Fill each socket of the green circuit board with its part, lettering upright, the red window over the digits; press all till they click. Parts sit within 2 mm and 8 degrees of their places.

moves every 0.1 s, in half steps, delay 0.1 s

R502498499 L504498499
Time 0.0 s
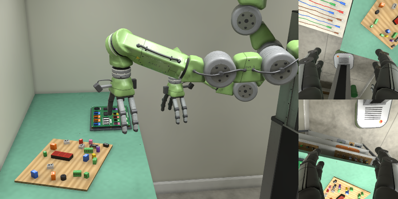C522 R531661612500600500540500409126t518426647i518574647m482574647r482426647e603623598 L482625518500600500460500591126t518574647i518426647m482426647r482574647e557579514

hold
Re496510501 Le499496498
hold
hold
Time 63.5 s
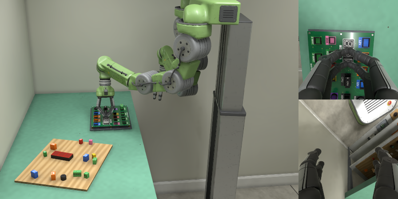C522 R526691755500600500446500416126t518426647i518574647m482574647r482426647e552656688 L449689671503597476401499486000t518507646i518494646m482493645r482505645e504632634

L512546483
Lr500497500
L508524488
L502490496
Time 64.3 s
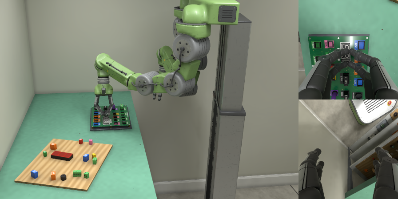C522 R525692756500600500446500416126t518426647i518574647m482574647r482426647e552656688 L447684666501598481400500491002t518510646i518492646m482490646r482509646e504632631

L462496379540536499500t500508501i500489501
L456504374542538497500i500495500m500496500r500504500
L456506381539538494500i500499500
L459508392537536491500t500499500
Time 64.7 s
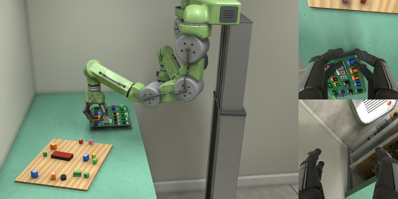C522 R526691755500600500446500416126t518426647i518574647m482574647r482426647e552656688 L439683642501600509402500518025t518521647i518480647m482480646r482520647e508638612

L467506408529530492500m500501500r500499500
L477502429522522492500i500501500
L487500454515514496500t500499500
Lr500499500
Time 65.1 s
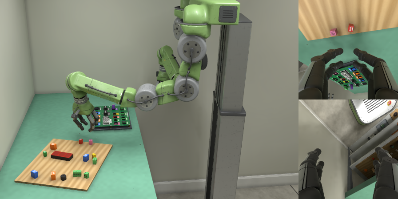C522 R526691755500600500446500416126t518426647i518574647m482574647r482426647e552656688 L432684625511595528407500536023t518520647i518480647m482480646r482520646e502637601

hold
L503500500
hold
hold
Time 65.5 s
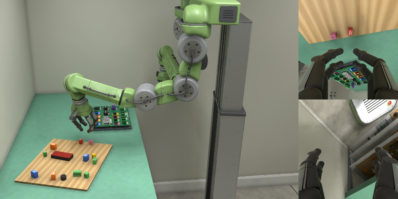C522 R526691755500600500446500416126t518426647i518574647m482574647r482426647e552656688 L432684624511595529407499538022t518519647i518480647m482480646r482519646e501636599

hold
L502500499
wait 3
L483498483494506502500
L463496463487514506500
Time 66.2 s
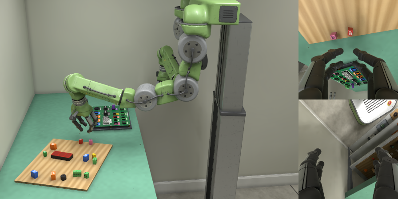C522 R526691755500600500446500416126t518426647i518574647m482574647r482426647e552656688 L432684624511595529407500538022t518519647i518480647m482480646r482519646e501636599

L441494442478522510500
L427494428473528514500
L417492415471532518500
L413492411472534523500
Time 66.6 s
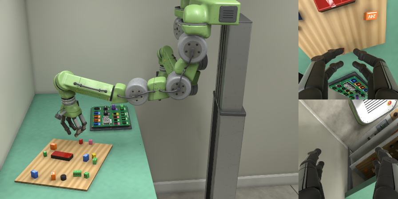C522 R526692755500600500446500416126t518426647i518574647m482574647r482426647e552656688 L416684609507599509417500556022t518519647i518480647m482480646r482519646e489628598

Re500502500 L413492408472534525500e463472489
L415494409473534527500
L421500417476532527500
L431510427479528525500
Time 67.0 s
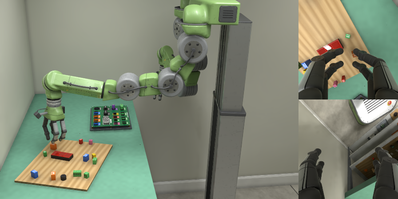C522 R526691755500600500446500416126t518426647i518574647m482574647r482426647e552656688 L400683592492599493430500572022t518519647i518481647m482480646r482519646e483624596

L450522448485520520500
L471528467490512513500
L489520486
L497506497498502504500
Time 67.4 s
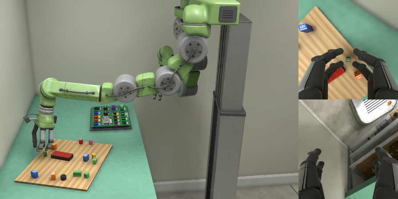C522 R526691755500600500446500416126t518426647i518574647m482574647r482426647e552656688 L391688582481597485440500580022t518519647i518481647m482480646r482519646e480624593

hold
hold
hold
hold
L503510500500502500500
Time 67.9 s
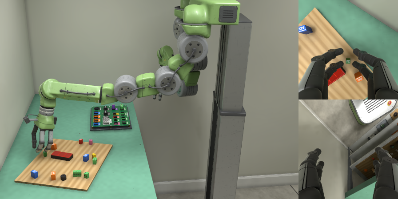C522 R526691755500600500446500416126t518426647i518574647m482574647r482426647e552656688 L390688582479597485441500580022t518519647i518481647m482480646r482519646e481625593

L503520500500504500500t500498500i500503500m500502500r500498500
L503524500500504500500t500497499i500504499m500503499r500497499
L503522500t500493498i500509497m500508498r500492498
L503516500t500496500i500504500m500504500r500496500
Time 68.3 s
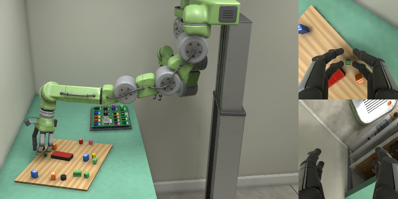C522 R526691755500600500446500416126t518426647i518574647m482574647r482426647e552656688 L390691582479597485442500582018t518517647i518483647m482482646r482518646e481626593

L501508502i500502501
L502502499t500501500i500499500
Lt500497499i500505498m500506498r500495498
Lt500494497i500510496m500511496r500490496
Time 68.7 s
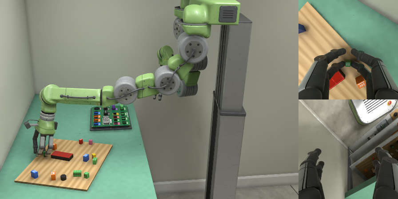C522 R526691755500600500446500416126t518426647i518574647m482574647r482426647e552656688 L390694582479597485442500582010t518514646i518487646m482485646r482514646e480627593

L503496500t500494497i500509496m500510495r500490495
L505474503501496502500t500494498i500508497m500511496r500488496
L513452513500488500500m500511496r500488496
L537446540500464500500t500500501i500500501m500507498r500492498
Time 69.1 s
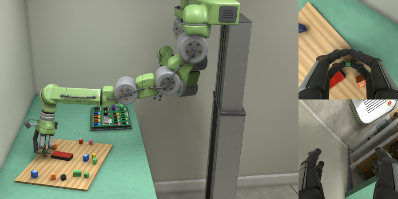C522 R526691755500600500446500416126t518426647i518574647m482574647r482426647e552656688 L391691582479597485441499581000t518508644i518495643m482487645r482513645e482627594

L564456567500438500500t500505503i500492504m500500501r500501501
L583474587500418500500t500505502m500500501
L589488595499410498500
L593498600500408497500
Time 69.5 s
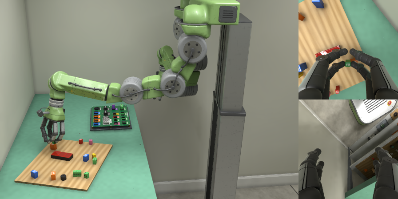C522 R526691755500600500446500416126t518426647i518574647m482574647r482426647e552656688 L402683594485597479415499553006t518511646i518489646m482486647r482514647e488629600

L593500603500406497500m500502500r500499500
L594500604500406497500
L594500604500406497500
L593500607502406499500m500502500r500498500
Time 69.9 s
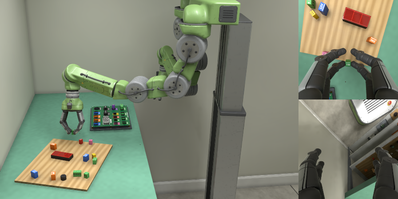C522 R526692755500600500446500416126t518426647i518574647m482574647r482426647e552656688 L421683615502597474400499491009t518513646i518487647m482486647r482514647e494631610

L593500607502406499500m500502499
L592500608500406497500m500503499r500497499
L590500610500408497500
L589500611502408499500
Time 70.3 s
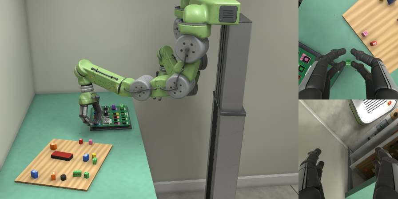C522 R526692756500600500446500416126t518426647i518574647m482574647r482426647e552656688 L442683640518597482433499425009t518513646i518487647m482486647r482514647e500632618

L589502611503408497500
L584504605503412497500r500497499
L573510595502420499500m500503499
L553522570500440497500
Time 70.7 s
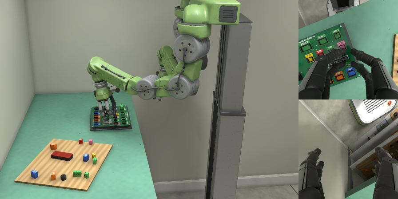C522 R526692756500600500446500416126t518426647i518574647m482574647r482426647e552656688 L459684663525597497490500401009t518513646i518487647m482486647r482514647e507636622

L534526542502462499500
L518518519502482499500m500503498r500496498
L507506505
hold
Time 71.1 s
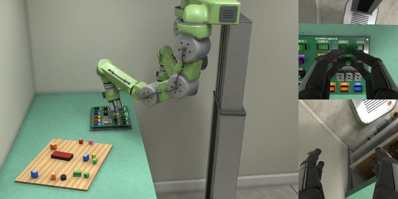C522 R526692756500600500446500416126t518426647i518574647m482574647r482426647e552656689 L465688672525597503513499401009t518513646i518487647m482487647r482514647e509642623

hold
Lm500504499
hold
L500500497
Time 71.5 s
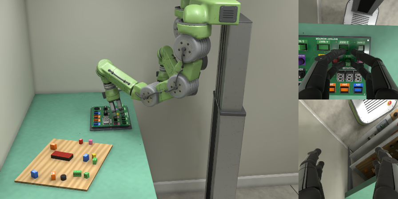C522 R526692756500600500446500416126t518426647i518574647m482574647r482426647e552656688 L465688672525597503514500401009t518513646i518487647m482486646r482513646e509642623

L500502497
L500504497500502500500
L500504497
L502506499e502498499
